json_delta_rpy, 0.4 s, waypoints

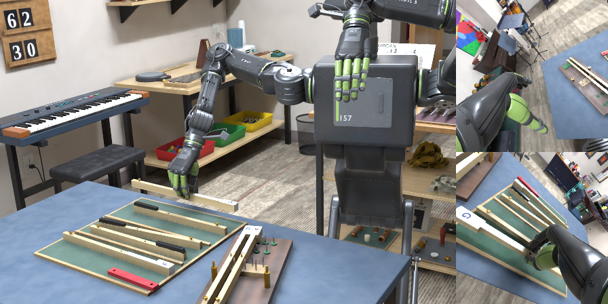R 242 -497 882, 0 -1 -100, 96 -27 0, 7, tips 15 34 125, 21 56 126, 4 56 125, -10 41 66, -21 39 60. L 426 -4 1252, 0 0 -100, -100 0 0, 96, tips 15 12 123, 21 -106 124, 4 -106 125, -13 -107 122, -28 -104 102. Base. Camera 1752 185 1556, -89 -32 -32, -32 94 -5

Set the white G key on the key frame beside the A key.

{"right": {"position": {"x": 0.5, "y": 0.9, "z": 21.3}, "rotation": {"roll": 0.1, "pitch": 0.0, "yaw": 0.1}, "grip": 0.00, "thumb": {"thumb_x": 0.5, "thumb_y": 16.3, "thumb_z": -5.0}, "index": {"index_x": -0.6, "index_y": -11.1, "index_z": -4.1}, "middle": {"middle_x": 0.4, "middle_y": -6.4, "middle_z": -3.2}, "ring": {"ring_x": 0.0, "ring_y": 0.0, "ring_z": 0.1}, "little": {"little_x": 0.2, "little_y": 0.0, "little_z": 0.1}}, "left": {"position": {"x": 0.2, "y": 0.1, "z": -0.6}}}
